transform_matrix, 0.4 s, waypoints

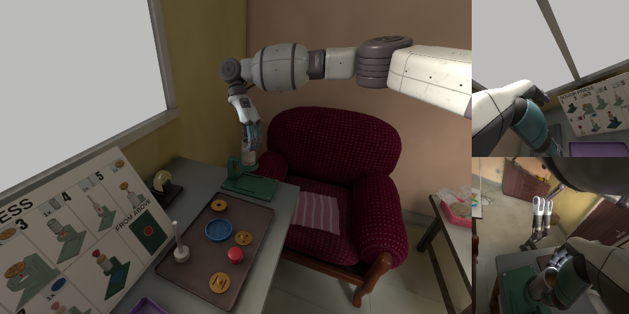R 530 -711 198, 0 0 -100, -42 91 0, 44, tips 21 26 153, 34 90 155, 10 90 154. L 761 -53 503, 0 0 -100, -100 0 0, 119, tips 22 14 152, 30 -130 154, 6 -130 154. Camera 473 1 584, 12 -84 -53, -99 -14 -1
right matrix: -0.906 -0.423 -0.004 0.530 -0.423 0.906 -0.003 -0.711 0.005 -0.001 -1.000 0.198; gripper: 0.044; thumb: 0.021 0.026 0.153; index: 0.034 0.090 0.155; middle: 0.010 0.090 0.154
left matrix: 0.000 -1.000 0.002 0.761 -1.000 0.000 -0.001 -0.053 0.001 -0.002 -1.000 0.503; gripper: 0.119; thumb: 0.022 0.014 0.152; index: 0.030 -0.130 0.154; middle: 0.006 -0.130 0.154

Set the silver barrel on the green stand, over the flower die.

right matrix: -0.908 0.420 0.003 0.530 0.420 0.908 -0.001 -0.711 -0.003 0.001 -1.000 0.197; gripper: 0.029; thumb: 0.022 0.050 0.147; index: 0.033 0.078 0.153; middle: 0.009 0.078 0.151
